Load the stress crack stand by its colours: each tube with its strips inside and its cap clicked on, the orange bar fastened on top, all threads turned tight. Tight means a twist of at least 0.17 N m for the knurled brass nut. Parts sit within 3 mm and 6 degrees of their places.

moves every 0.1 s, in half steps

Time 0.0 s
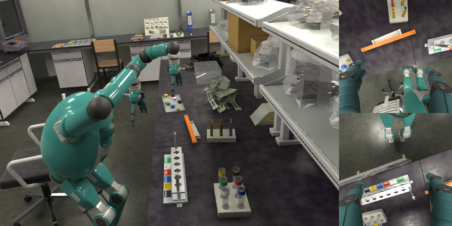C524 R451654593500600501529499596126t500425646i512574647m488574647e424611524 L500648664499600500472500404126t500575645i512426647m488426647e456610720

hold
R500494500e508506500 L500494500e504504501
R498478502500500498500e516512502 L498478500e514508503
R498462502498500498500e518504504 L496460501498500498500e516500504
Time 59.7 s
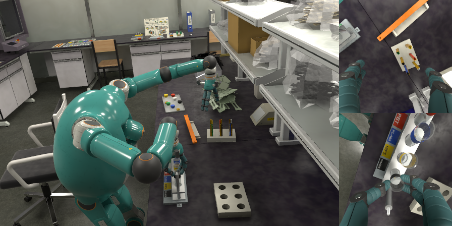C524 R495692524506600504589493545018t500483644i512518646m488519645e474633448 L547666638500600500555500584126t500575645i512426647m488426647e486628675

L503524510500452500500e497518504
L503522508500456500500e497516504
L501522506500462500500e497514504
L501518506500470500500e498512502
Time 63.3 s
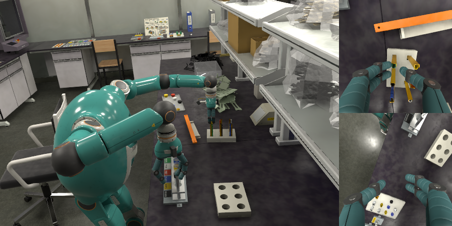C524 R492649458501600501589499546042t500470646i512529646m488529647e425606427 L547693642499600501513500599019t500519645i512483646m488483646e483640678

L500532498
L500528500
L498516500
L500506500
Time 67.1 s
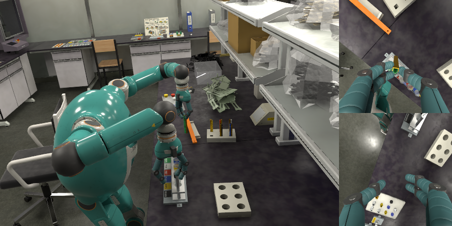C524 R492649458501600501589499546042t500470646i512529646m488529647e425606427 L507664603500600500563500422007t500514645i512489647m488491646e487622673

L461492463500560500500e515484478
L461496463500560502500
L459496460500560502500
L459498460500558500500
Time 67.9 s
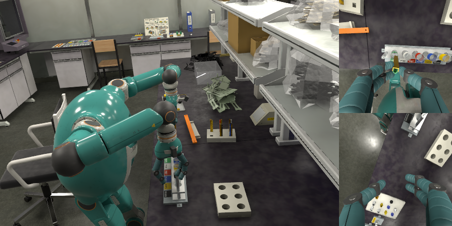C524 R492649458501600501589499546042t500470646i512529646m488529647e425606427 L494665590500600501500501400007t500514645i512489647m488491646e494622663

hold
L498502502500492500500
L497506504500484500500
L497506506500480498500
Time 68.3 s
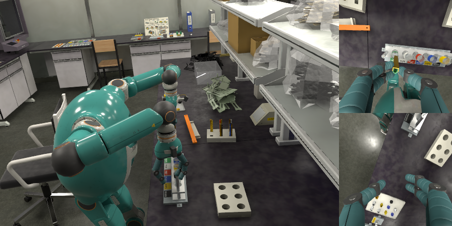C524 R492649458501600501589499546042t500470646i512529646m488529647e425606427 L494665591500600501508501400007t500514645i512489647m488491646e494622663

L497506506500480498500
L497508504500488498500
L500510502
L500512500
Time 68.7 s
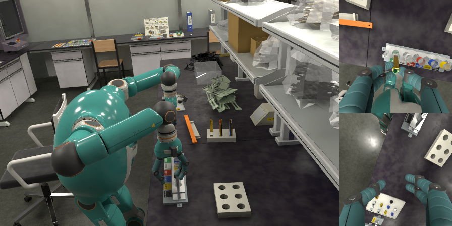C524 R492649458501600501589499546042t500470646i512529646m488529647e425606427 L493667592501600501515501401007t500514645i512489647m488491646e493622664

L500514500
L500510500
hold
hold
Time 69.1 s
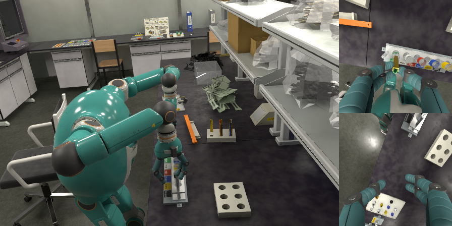C524 R492649458501600501589499546042t500470646i512529646m488529647e425606427 L493669592501600501515501401007t500514645i512489647m488491646e493624664

L500532498502500500500
L502566498
L502578498
L500572500i500506497m500503498
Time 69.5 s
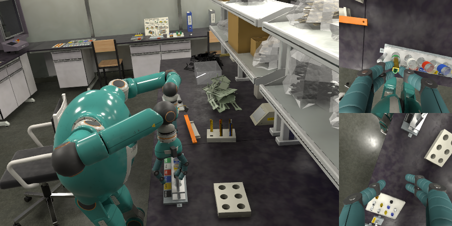C524 R492649458501600501589499546042t500470646i512529646m488529647e425606427 L493683591501600502515502401007t500514645i512489647m488491646e494631664

L498554500i500505498m500503499
L500530500
Lt500497499m500501500
L500502500
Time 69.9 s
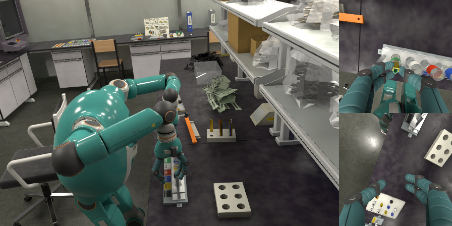C524 R492649458501600501589499546042t500470646i512529646m488529647e425606427 L493688591501600502515502401006t500514645i512489647m488492646e493635664

hold
hold
Lt500498500i500502499
Lt500499500i500500501m500501500
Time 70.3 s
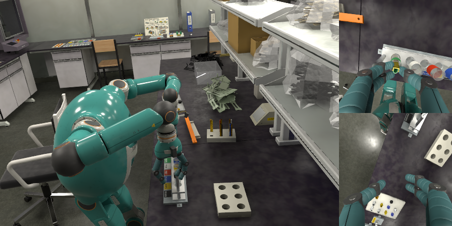C524 R492649458501600501589499546042t500470646i512529646m488529647e425606427 L493688591501600502515502401007t500514646i512489647m488492646e493635664

Lt500501500i500498500m500498500
Lt500503500i500497500m500497500
Lt500504500i500496500m500495500
Lt500506500i500492500m500491500
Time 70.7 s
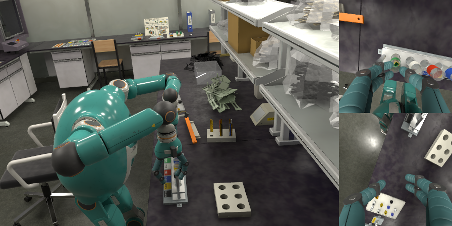C524 R492649458501600501589499546042t500470646i512529646m488529647e425606427 L493688591501600502515502401013t500518646i512487647m488488646e493635664

Lt500503500i500491500
Lt500502500i500491500
Li500491500
Li500491501
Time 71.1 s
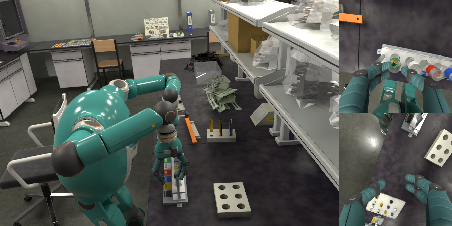C524 R492649458501600501589499546042t500470646i512529646m488529647e425606427 L493688591501600502514502401020t500520646i512484645m488482646e493635664

L499488504i500490502
L501468508500496500500
L514452520500484500500i500490502e492462517
L533448539500464500500i500498501e479456534
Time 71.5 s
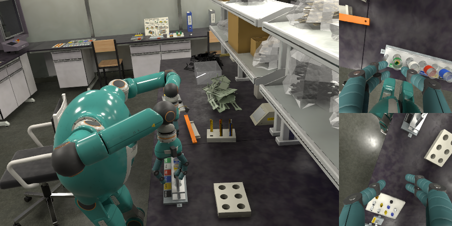C524 R492649458501600501589499546042t500470646i512529646m488529647e425606427 L496681594501600502523502403025t500520646i512475647m488481646e493631666

L544458550500450500500i500504500
L547476555500444498500i500506499m500499500
L545494554500440500500
L544500550500440500500
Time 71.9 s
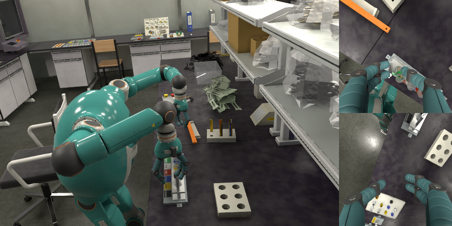C524 R492649458501600501589499546042t500470646i512529646m488529647e425606427 L506677606500600502562502422023t500520646i512480647m488481646e486626675

L540502548500440498500i500501500
L538506545500440498500
L537508543500442500500
L537510541500442500500
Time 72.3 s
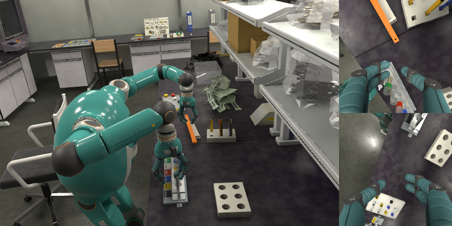C524 R492649458501600501589499546042t500470646i512529646m488529647e425606427 L514678616499600502591502458023t500520646i512480647m488480646e481625680

L535510541500440498500
L533510541500440498500
L535510541500442500500
L535512539500442500500
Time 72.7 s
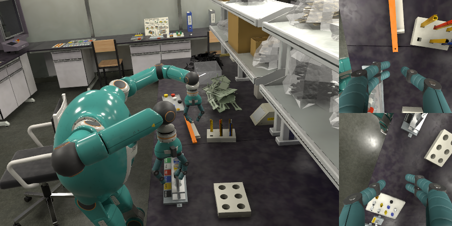C524 R492649458501600501589499546042t500470646i512529646m488529647e425606427 L522680625499600502600501502023t500520646i512480647m488480646e478626682

L535512539500440498500
L535512541500440498500e491496507
L535512541498442500500
L535512541498442500500
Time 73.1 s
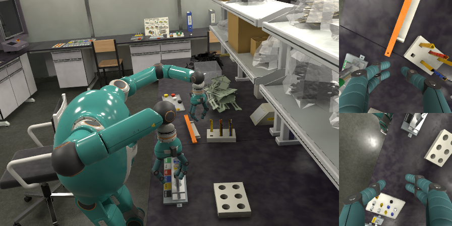C524 R492649458501600501589499546042t500470646i512529646m488529647e425606427 L530683634498600501589501546023t500520646i512480647m488480646e477626684

L535516543500442500500
L538516545500440498500
L540516546500440498500
L540518548500442500500
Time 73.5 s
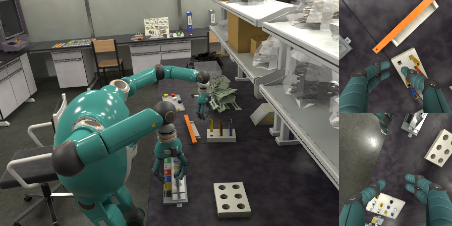C524 R492649458501600501589499546042t500470646i512529646m488529647e425606427 L538686644498600500559501581023t500520646i512480647m488480646e477627684

L542520550500442500500
L546522552500442498500
L540524546500450498500
L528526534500460500500
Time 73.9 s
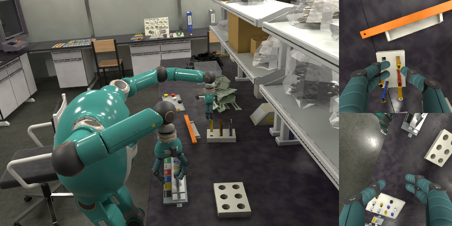C524 R492649458501600501589499546042t500470646i512529646m488529647e425606427 L547691654499600500522501598023t500520646i512480647m488480646e479630682

L517520520502474500500
L507508509
L502500502500498498500
hold
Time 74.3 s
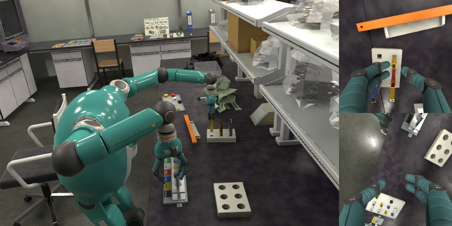C524 R492649458501600501589499546042t500470646i512529646m488529647e425606427 L549693656499600500514500599023t500520646i512480647m488480646e480631681

hold
L498514498
L498528498
L500526498
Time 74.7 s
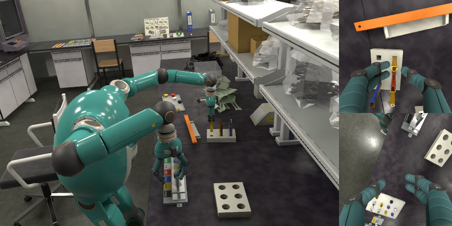C524 R492649458501600501589499546042t500470646i512529646m488529647e425606427 L549697656499600500514500599023t500520646i512480647m488480646e479633681

L500516500
hold
hold
hold
Lt500494500i500505500m500507501
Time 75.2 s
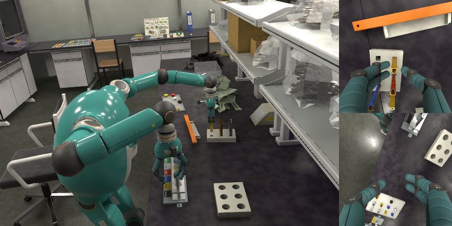C524 R492649458501600501589499546042t500470646i512529646m488529647e425606427 L548698656499600500514500599023t500520646i512480647m488481646e479634681

Lm500509501
Lt500494500i500505500m500505500
Lt500495500i500505500m500505500
Li500505500
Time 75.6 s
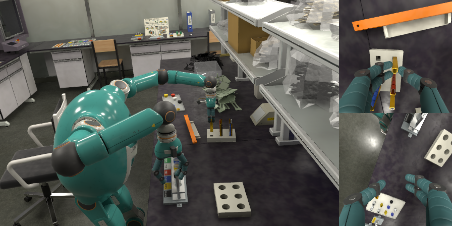C524 R492649458501600501589499546042t500470646i512529646m488529647e425606427 L548698656499600500514500599009t500513646i512486647m488488647e479633681

Lt500496499i500502499m500504499
Lt500494497i500503498m500505498
hold
L500488500t500494497i500505498m500505498
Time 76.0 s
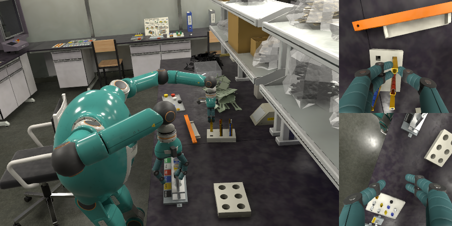C524 R492649458501600501589499546042t500470646i512529646m488529647e425606427 L548698656499600500514500599007t500512645i512487646m488489647e479633681

L500464500t500494498i500505499
L495438489500504500500
L488420470500514500500
L476420449500526500500
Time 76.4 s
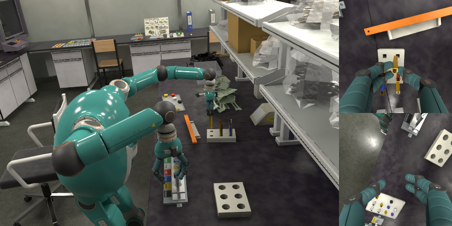C524 R492649458501600501589499546042t500470646i512529646m488529647e425606427 L547684651500600500521500598006t500512645i512487647m488489647e479628682

L467436427500540500500
L461452414502550502500
L457462410502556502500e514482484
L457470410500560502500
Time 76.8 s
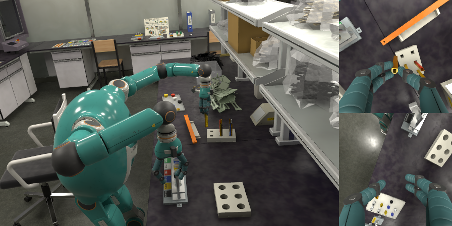C524 R492649458501600501589499546042t500470646i512529646m488529647e425606427 L538674633499600501557499582006t500512645i512487647m488489647e481624679

L459476410500562502500
L463484416500562500500
L464486421500562500500
L466486423500562502500
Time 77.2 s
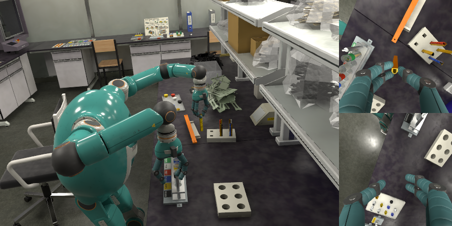C524 R492649458501600501589499546042t500470646i512529646m488529647e425606427 L530670614500600502589499546006t500512645i512487647m488489647e486623674

L467488425500562502500
L467490427500562502500
L467490429500562502500
L467490429500562502500e528494457
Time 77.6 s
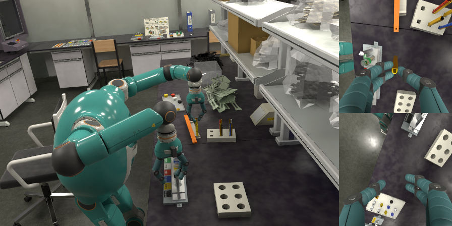C524 R492649458501600501589499546042t500470646i512529646m488529647e425606427 L522667598499600502600501500006t500512645i512487647m488489647e493623665

L467492429500562500500e524476457
L467494429500562500500e522478454
L467490429500562500500
L467494429500560502500
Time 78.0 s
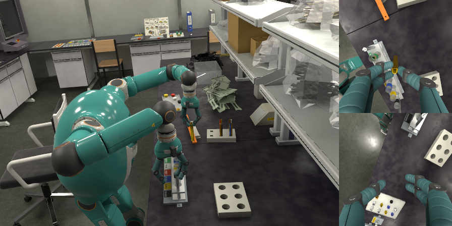C524 R492649458501600501589499546042t500470646i512529646m488529647e425606427 L515666582500600503589501454006t500512645i512487647m488489647e498620654

L467494427500560502500
L466492423500562500500e518476436
L462492418500562500500e515470431
L461492414500562500500e514484421
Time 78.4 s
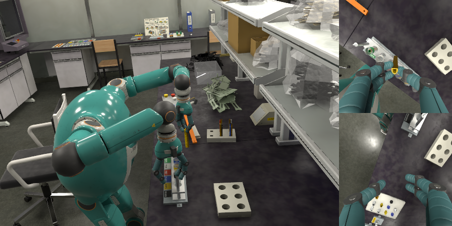C524 R492649458501600501589499546042t500470646i512529646m488529647e425606427 L507664565501600503558502418006t500512645i512487647m488489647e503616639

L459494412500562502500
L458494408500562502500
L456496405498558500500
L461500414498550500500
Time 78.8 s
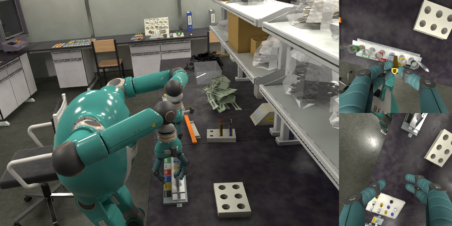C524 R492649458501600501589499546042t500470646i512529646m488529647e425606427 L498663544501600502515502401006t500512645i512487647m488489647e504615619

L470508436500540500500
L483510461500526500500
hold
L500500498
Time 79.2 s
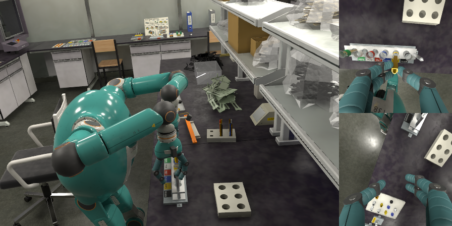C524 R492649458501600501589499546042t500470646i512529646m488529647e425606427 L495665537501600502500502400006t500512645i512487647m488489647e504616609

hold
hold
L498506500500496500500
L496512499502490500500
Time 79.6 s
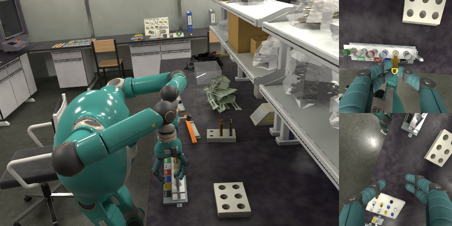C524 R492649458501600501589499546042t500470646i512529646m488529647e425606427 L494665537501600502502502400006t500512645i512487647m488489647e504616609

L496512497
L500510498
L500512500
L500514500
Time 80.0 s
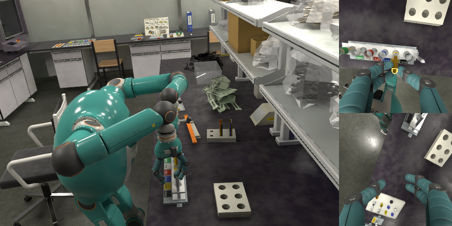C524 R492649458501600501589499546042t500470646i512529646m488529647e425606427 L494668537501600503504503400006t500512645i512487647m488489647e504618608

L500510500
hold
hold
hold
L502532500
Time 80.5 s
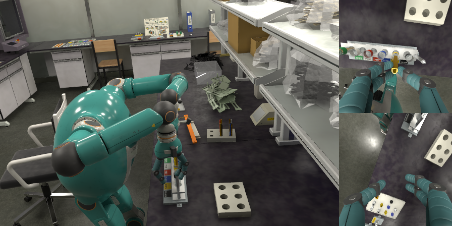C524 R492649458501600501589499546042t500470646i512529646m488529647e425606427 L494669537501600503504503400006t500512645i512487647m488489647e504618608

L504566501500498502500
L502580502
L502572500
L500552500
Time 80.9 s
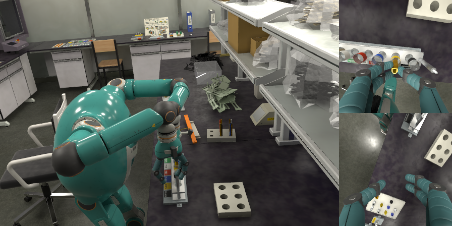C524 R492649458501600501589499546042t500470646i512529646m488529647e425606427 L495685537500600503505503400006t500512645i512487647m488489647e505627609

L498528500
L498512500
hold
hold
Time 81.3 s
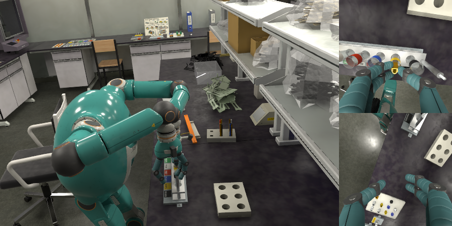C524 R492649458501600501589499546042t500470646i512529646m488529647e425606427 L494688537500600503505503400006t500512645i512487647m488490647e504629609

Lt500496498m500503499
Lt500499500i500501500m500501500
Lt500501500i500499500m500499500
Lt500502500i500498500m500498500
Lt500503500i500496500m500496500
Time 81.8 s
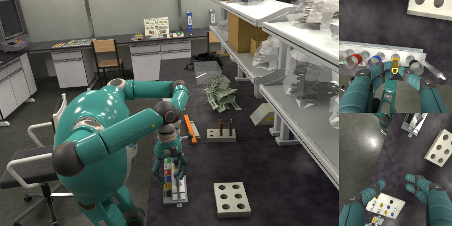C524 R492649458501600501589499546042t500470646i512529646m488529647e425606427 L494688537500600503505503400009t500514646i512486647m488489647e505629609

Lt500504500i500495500m500495500
Lt500506500i500494500m500491500
Li500496500m500494500
Li500499500
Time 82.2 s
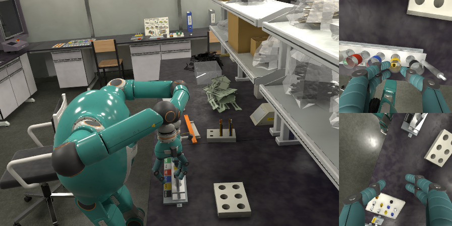C524 R492649458501600501589499546042t500470646i512529646m488529647e425606427 L494688537500600503505503400021t500519646i512481647m488481647e505629609

hold
L500496500
L500482500
L500462500
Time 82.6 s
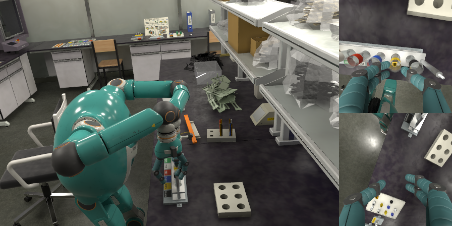C524 R492649458501600501589499546042t500470646i512529646m488529647e425606427 L494687537500600503505503400023t500520646i512481647m488480647e505628609

L500442500
L500432500
L500442500498500500500
L500462500496500501500
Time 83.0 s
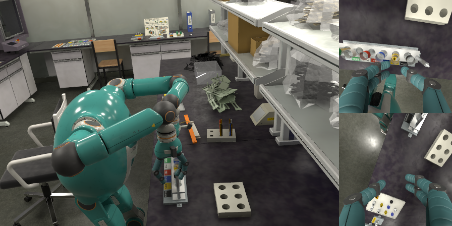C524 R492649458501600501589499546042t500470646i512529646m488529647e425606427 L494674537500600502505502400023t500520646i512481647m488480647e504621609

L500482500
L500494500
hold
hold
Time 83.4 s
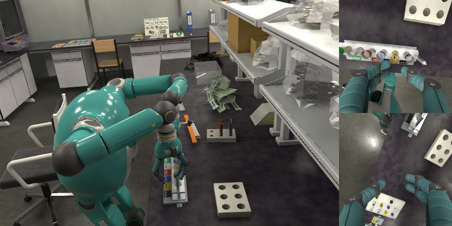C524 R492649458501600501589499546042t500470646i512529646m488529647e425606427 L495671537500600501505501400023t500520646i512481647m488480647e504620610

B500500497
B498500484
B497499466
B496499452
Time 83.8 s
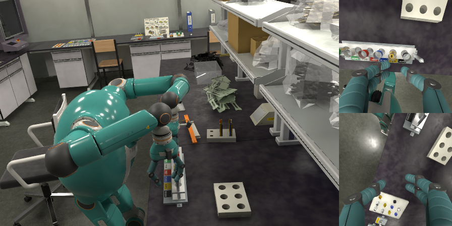C524 R486649454501600500591499541042t500470646i512529646m488529647e417606426 L493671533500600501500501400023t500520646i512481647m488480647e506620605

B495499446
B495499449
B497499461
B498500480
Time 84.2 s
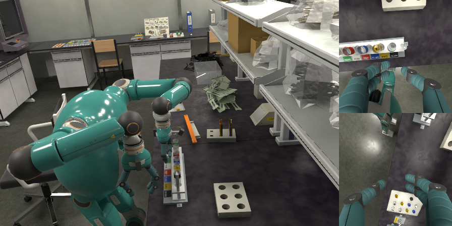C524 R466649443501600500596499527042t500470646i512529646m488529647e395606427 L485671521500600501485501401023t500520646i512481647m488480647e509620590

hold
hold
hold
hold
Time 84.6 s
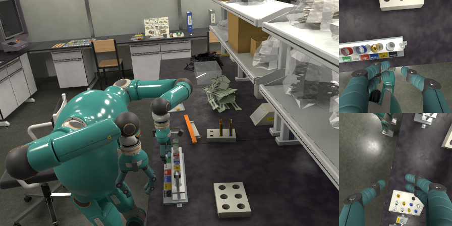C524 R466649443501600500596499526042t500470646i512529646m488529647e394606427 L485671520500600501484501401023t500520646i512481647m488480647e509620589

hold
hold
L514502521
L530506546
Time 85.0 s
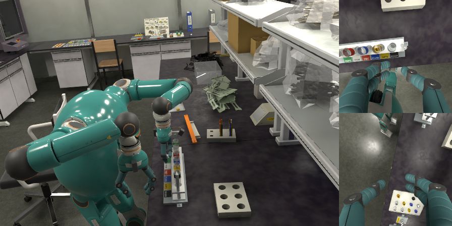C524 R466649443501600500596499526042t500470646i512529646m488529647e394606427 L486672523500600501484501401023t500520646i512481647m488480647e510620591

L545508569
L555508584
L559510592
L559510592
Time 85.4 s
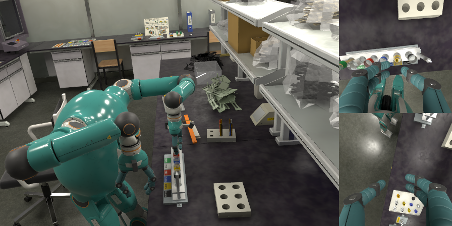C524 R466649443501600500596499526042t500470646i512529646m488529647e394606427 L498674542500600501484500401023t500520646i512481647m488480647e514623611

L559510590
L557510590500498500500
L557510592
L559510592
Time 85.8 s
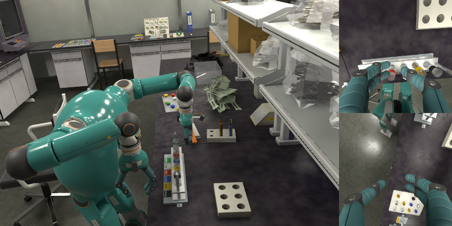C524 R466649443501600501596499526042t500470646i512529646m488529647e393606427 L511676562500600500485500401023t500520646i512481647m488480647e513625633

L559510590502500500500
L559510590
L559510590
L559510592
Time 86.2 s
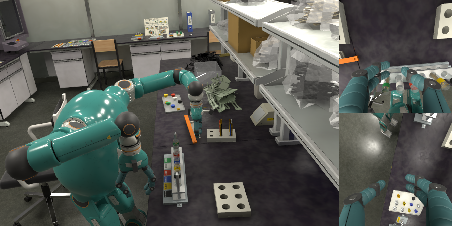C524 R466649443501600501596499526042t500470646i512529646m488529647e393606427 L524678582499600501485500401023t500520646i512481647m488480647e507625652

L559510592
L559510590500498500500e468490553
L559512590
L557512590
